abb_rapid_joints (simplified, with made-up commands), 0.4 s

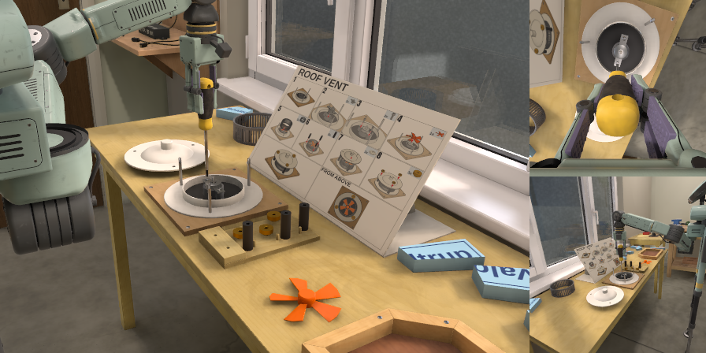R joints -86 113 75 82 69 106 73, 627 343 229, 0 0 -100, -97 -24 0, 35. Torso joints 580. Base. Camera 135 -740 568, 47 78 -40, 86 -51 1
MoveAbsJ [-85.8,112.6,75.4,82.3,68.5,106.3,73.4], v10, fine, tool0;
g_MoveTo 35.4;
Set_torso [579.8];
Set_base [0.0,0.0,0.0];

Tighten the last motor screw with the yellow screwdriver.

MoveAbsJ [-86.5,113.3,76.2,83.3,67.7,105.3,30.7], v10, fine, tool0;
g_MoveTo 26.0;
Set_base [0.0,0.1,0.0];
